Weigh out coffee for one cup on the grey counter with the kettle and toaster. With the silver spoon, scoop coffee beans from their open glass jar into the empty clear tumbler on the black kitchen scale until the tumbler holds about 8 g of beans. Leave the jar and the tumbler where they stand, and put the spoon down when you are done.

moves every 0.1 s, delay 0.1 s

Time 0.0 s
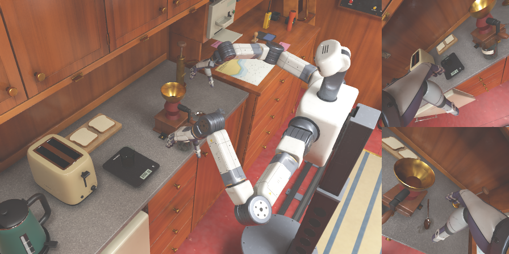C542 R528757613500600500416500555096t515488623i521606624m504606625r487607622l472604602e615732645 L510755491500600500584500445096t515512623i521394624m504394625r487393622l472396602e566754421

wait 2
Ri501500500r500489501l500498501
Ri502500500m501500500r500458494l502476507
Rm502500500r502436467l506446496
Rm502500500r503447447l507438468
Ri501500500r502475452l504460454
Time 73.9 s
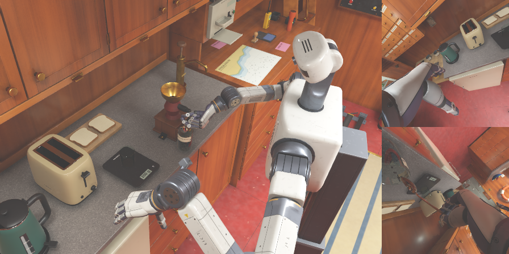C542 R508759542402511516493558419000t515538624i523552625m506550625r490543556l478542550e629746587 L481717385500600500595500470096t515512623i521394624m504394625r487393622l472396602e555716333

R503502516481499504500e507459523
R502506512484499503500e499454525
R500511512488501502500e499477512
R500515511490502502500e511518488
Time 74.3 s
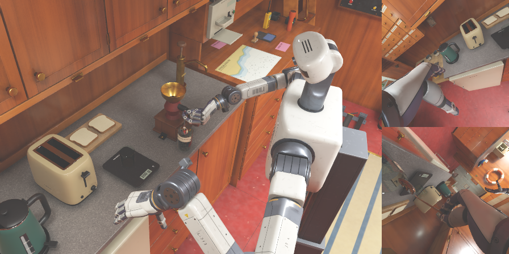C542 R509760548401510512492536407000t515538624i523552625m506550625r490543556l478542550e632731595 L481717385500600500595500470096t515512623i521394624m504394625r487393622l472396602e555716333

R501522508490501502500e521554464
R504528506491500502500e523567449
R504530504493500502500e516558450
R502528502496500501500e508544457
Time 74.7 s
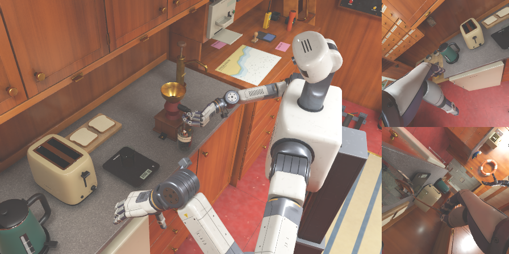C542 R509768552401509513490524403000t514538624i522551625m506551625r490543556l478542550e637745585 L481717385500600500595500470096t515512623i521394624m504394625r487393622l472396602e555716333

R499524501e503531467
R499520501e500524473
R499515500500500500500e500515482
R500509500
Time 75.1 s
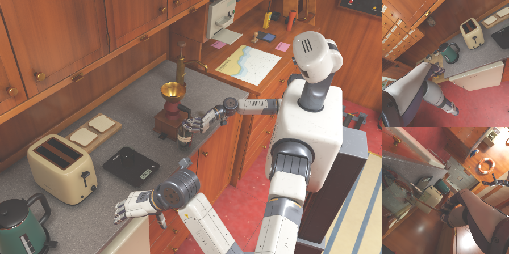C542 R509777552401509512490520403000t514538624i522551625m506551625r490543556l478542550e640759571 L481717385500600500595500470096t515512623i521394624m504394625r487393622l472396602e555716333

R501504500
hold
hold
R499500500
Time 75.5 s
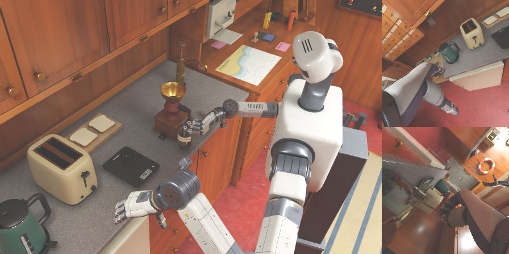C542 R510780552401509512490520403000t514538624i522551625m506551625r490543556l478542550e640761568 L481717385500600500595500470096t515512623i521394624m504394625r487393622l472396602e555716333

hold
hold
R500501500t500511496i499495497m499496498
R500502500t500513495i499494497m499495497
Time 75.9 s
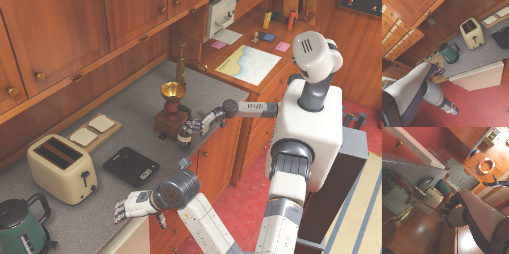C542 R509780552401509512490520403000t514538624i522551625m506551625r490543556l478542550e640761568 L481717385500600500595500470096t515512623i521394624m504394625r487393622l472396602e555716333

R500503500m499494497
R500503500
Ri499493498
hold
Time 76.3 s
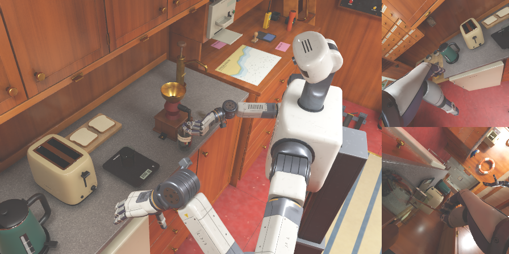C542 R509781552401509512490520403000t514538624i523551624m506551625r490543556l478542550e639761568 L481717385500600500595500470096t515512623i521394624m504394625r487393622l472396602e555716333

hold
hold
hold
hold
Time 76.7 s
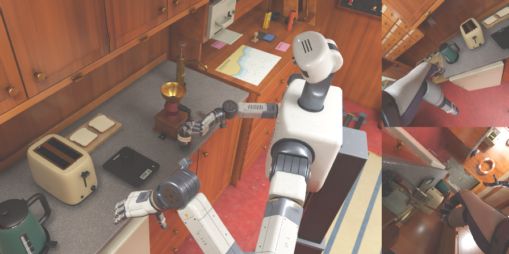C542 R509781552401509512490520403000t514538624i523551625m506551625r490543556l478542550e639762567 L481717385500600500595500470096t515512623i521394624m504394625r487393622l472396602e555716333

hold
hold
hold
hold
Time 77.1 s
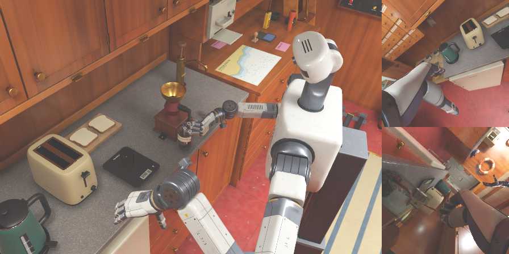C542 R509781552401509512490520403000t514538624i523551625m506551625r490543556l478542550e639762567 L481717385500600500595500470096t515512623i521394624m504394625r487393622l472396602e555716333

hold
hold
hold
hold
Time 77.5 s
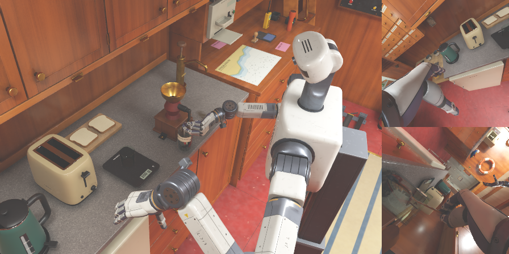C542 R509781552401509512490520403000t514538624i523551625m506551625r490543556l478542550e639762567 L481717385500600500595500470096t515512623i521394624m504394625r487393622l472396602e555716333

hold
hold
hold
hold
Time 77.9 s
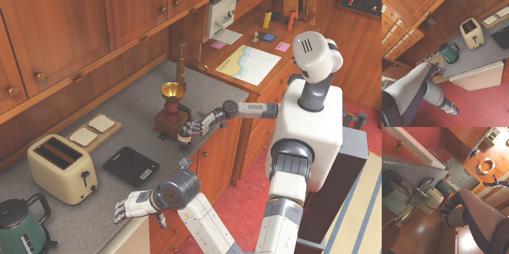C542 R509781552401509512490520403000t514538624i523551625m506551625r490543556l478542550e639762567 L481717385500600500595500470096t515512623i521394624m504394625r487393622l472396602e555716333

hold
hold
hold
hold
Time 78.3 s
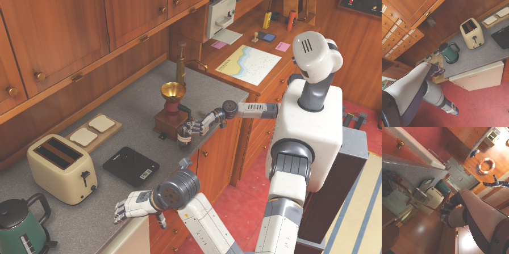C542 R509781552401509512490520403000t514538624i523551625m506551625r490543556l478542550e639762567 L481717385500600500595500470096t515512623i521394624m504394625r487393622l472396602e555716333

hold
hold
hold
hold
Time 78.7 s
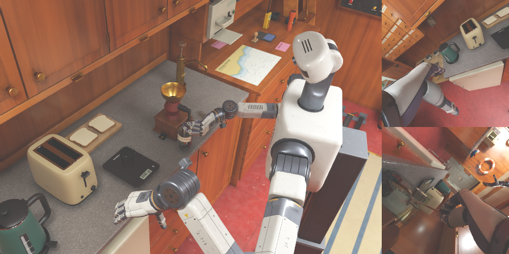C542 R509781552401509512490520403000t514538624i523551625m506551625r490543556l478542550e639762567 L481717385500600500595500470096t515512623i521394624m504394625r487393622l472396602e555716333

hold
Rt502513496i498493497
hold
hold
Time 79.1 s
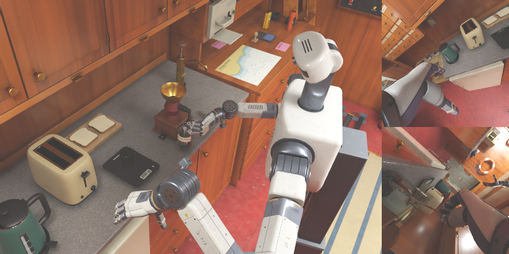C542 R509781552401509512490520403000t514538624i523551625m506551625r490543556l478542550e639762567 L481717385500600500595500470096t515512623i521394624m504394625r487393622l472396602e555716333

hold
hold
hold
hold
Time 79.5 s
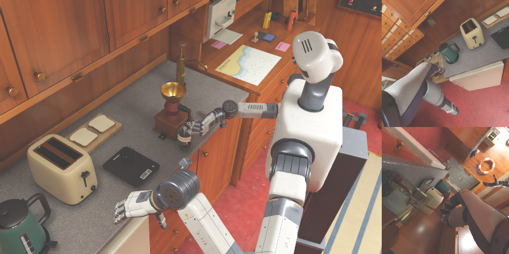C542 R509781552401509512490520403000t514538624i522550625m506550625r490543556l478542550e639762567 L481717385500600500595500470096t515512623i521394624m504394625r487393622l472396602e555716333

hold
hold
hold
hold
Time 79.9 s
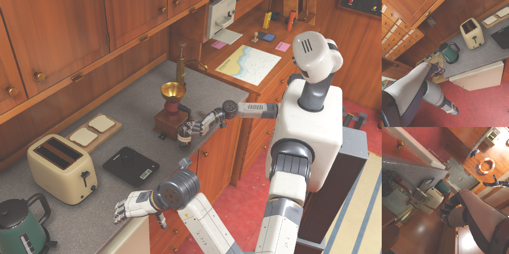C542 R509781552401509512490520403000t514538624i522550625m506550625r490543556l478542550e639762567 L481717385500600500595500470096t515512623i521394624m504394625r487393622l472396602e555716333

hold
hold
hold
hold
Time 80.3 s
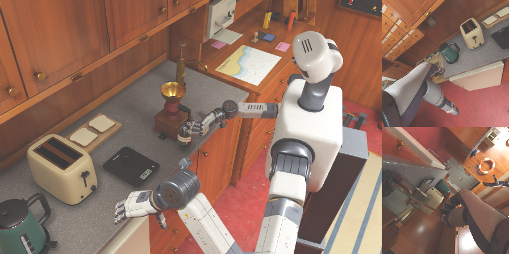C542 R509781552401509512490520403000t514538624i522550625m506550625r490543556l478542550e639762567 L481717385500600500595500470096t515512623i521394624m504394625r487393622l472396602e555716333

hold
hold
hold
R501501506502500500500
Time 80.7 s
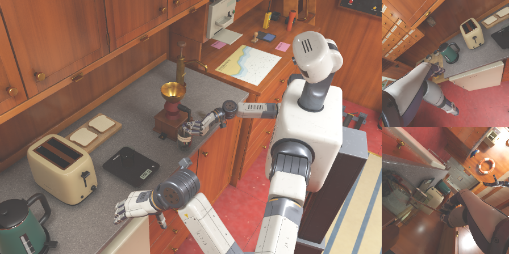C542 R509781552401509512490520403000t514538624i522550625m506550625r490543556l478542550e639762567 L481717385500600500595500470096t515512623i521394624m504394625r487393622l472396602e555716333

R502501511505500499500
R503502512508500498500
R502503508511500498500
R500504502515500497500t500514495i499493496m500496498
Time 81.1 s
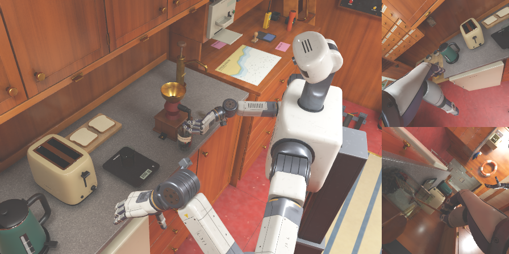C542 R510781555401509513490525404000t515538624i522551625m506550625r490543556l478542550e640760569 L481717385500600500595500470096t515512623i521394624m504394625r487393622l472396602e555716333

R499505497517500497500
R498505492517500497500
R498505489516500497500
R498505487515500497500
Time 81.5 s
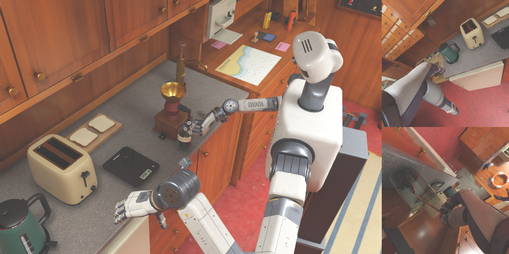C542 R510783555402510515491545411000t515538624i523551624m506550625r490543556l478542550e639754576 L481717385500600500595500470096t515512623i521394624m504394625r487393622l472396602e555716333

R498504486515500497500
R498503486515500497500
R498502486516500497500
R497500486516500497500
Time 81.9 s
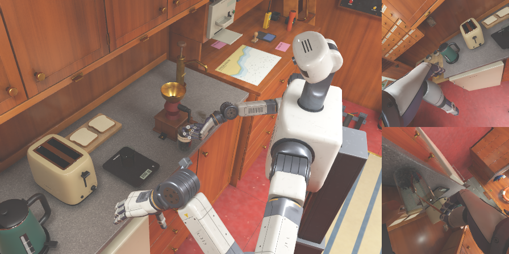C542 R509785550402510516493562421000t515538624i523552624m506550625r490543556l478542550e637758573 L481717385500600500595500470096t515512623i521394624m504394625r487393622l472396602e555716333

R497498485516500497500
R497496484516500497500
R497495483517500497500
R496496483519500497500
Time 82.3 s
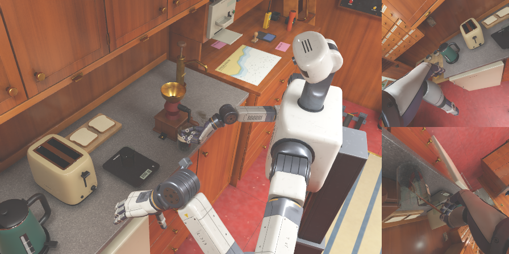C542 R508784544402510518496577436000t515538624i523552624m506550625r490543556l478542550e634765566 L481717385500600500595500470096t515512623i521394624m504394625r487393622l472396602e555716333

R497499482520500497500e486518474
R497502482520501496500
R497504483520501496500
R497505484520500496500
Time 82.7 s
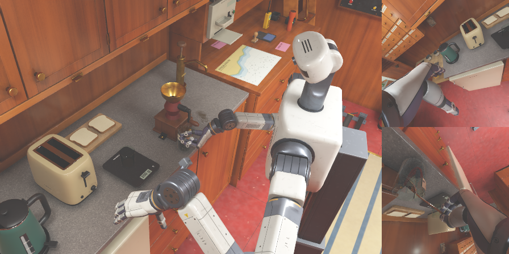C542 R507784537403509521499590457000t515538624i523552624m506550625r490543556l478542550e629771557 L481717385500600500595500470096t515512623i521394624m504394625r487393622l472396602e555716333

R497507486520500496500
R497508487520500496500e489509480
R498509489520500497500e490508480
R498508490521500497500
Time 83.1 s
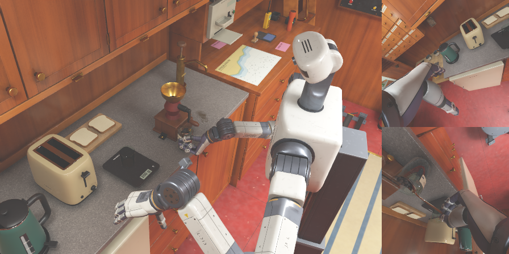C542 R506786532403508524504598482000t515538624i523552624m506550625r490543556l478542550e623775549 L481717385500600500595500470096t515512623i521394624m504394625r487393622l472396602e555716333

R499508491521500496500
R499508493520500496500
R499509494520500496500
R499508496519500497500
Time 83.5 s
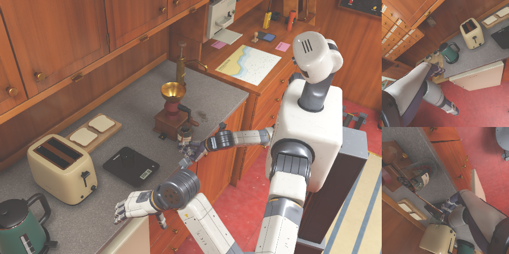C542 R505789528403506525509599509000t515538624i523552624m506550625r490543556l478542550e620777544 L481717385500600500595500470096t515512623i521394624m504394625r487393622l472396602e555716333

R499507497518500497500
R500505498514500497500i498491496m500497499
R500504499509501498500
R500502500505500499500
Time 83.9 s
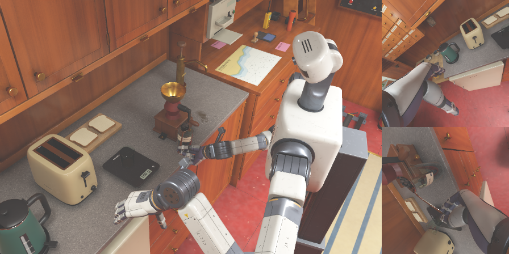C542 R505792527404504526512594532000t515538624i523552624m506550625r490543556l478542550e617778542 L481717385500600500595500470096t515512623i521394624m504394625r487393622l472396602e555716333

hold
hold
hold
hold
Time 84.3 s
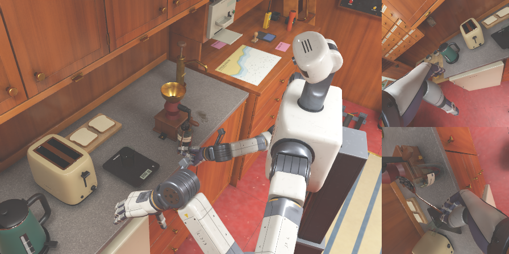C542 R505793527404503526513592536000t515538624i523551624m506550625r490543556l478542550e616778541 L481717385500600500595500470096t515512623i521394624m504394625r487393622l472396602e555716333

hold
hold
hold
hold
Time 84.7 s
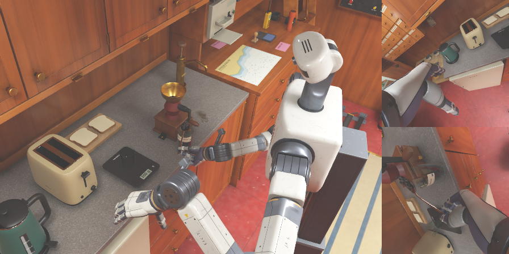C542 R505793527404503526513592536000t515538624i523551624m506550625r490543556l478542550e616778541 L481717385500600500595500470096t515512623i521394624m504394625r487393622l472396602e555716333

hold
hold
hold
R488500492500499500500
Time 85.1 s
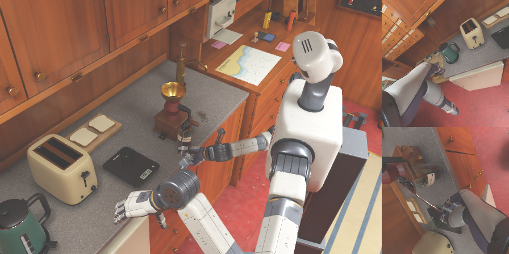C542 R505793527404503526513592536000t515538624i523551624m506550625r490543556l478542550e616778541 L481717385500600500595500470096t515512623i521394624m504394625r487393622l472396602e555716333

R475500484500498500500e478503485
R466499478499497500500e468502485
R465500477499496500500e462498496
R465500477499496500500e456493507
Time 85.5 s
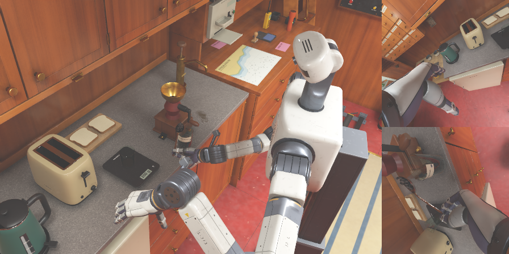C542 R497792523403503524512593536000t515538624i523551624m506550625r490543556l478542550e609779537 L481717385500600500595500470096t515512623i521394624m504394625r487393622l472396602e555716333

R466500478500496500500e453489510
R467500479500496500500e455488506
R467500479499496500500e463490496
R467500479499496500500
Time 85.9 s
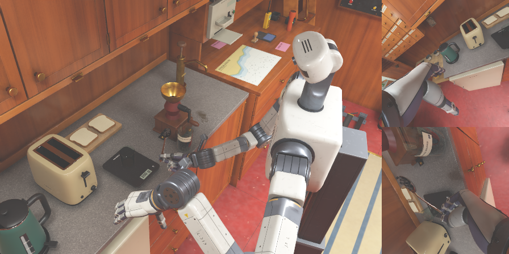C542 R484793514402503520510593536000t515538624i523551624m506550625r490543556l478542550e592775539 L481717385500600500595500470096t515512623i521394624m504394625r487393622l472396602e555716333

R466500477499496499500
R467500478500496499500
R466500478499496500500
R467500479499496500500
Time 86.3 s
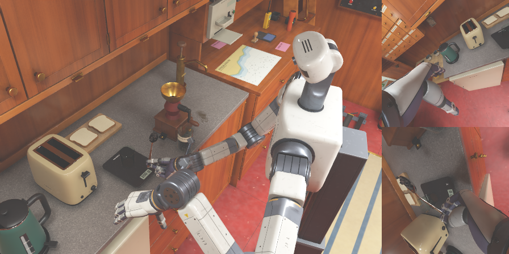C542 R471793505401504515509593536000t515538624i523551624m506550625r490543556l478542550e580772533 L481717385500600500595500470096t515512623i521394624m504394625r487393622l472396602e555716333

R466500478499496500500
R467499478e468483485
R468499478499497500500e464478491
R471496481497497500500e467476497
